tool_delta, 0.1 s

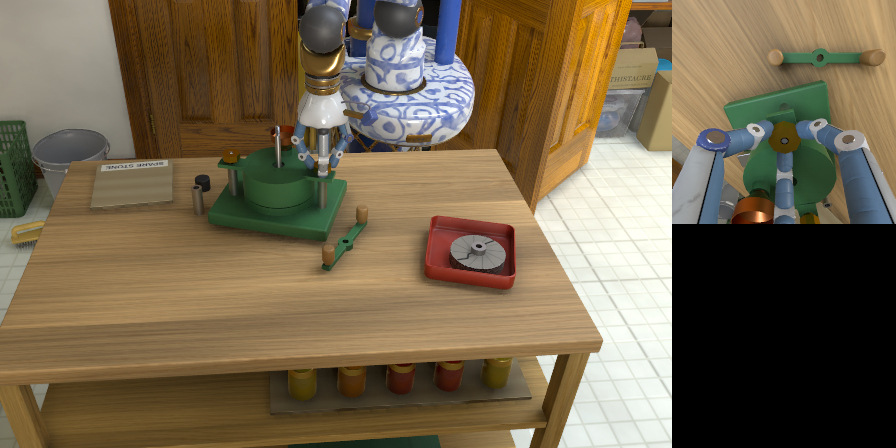R -12 639 1057, 1 100 0, -84 1 -55, 27, tips 0 -21 146, 18 12 147, -19 12 146. Base. Camera 761, 1 59 81, 100 -2 0

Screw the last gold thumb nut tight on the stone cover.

R501499499500500561485t500513494i483489491m517491491 B500500500
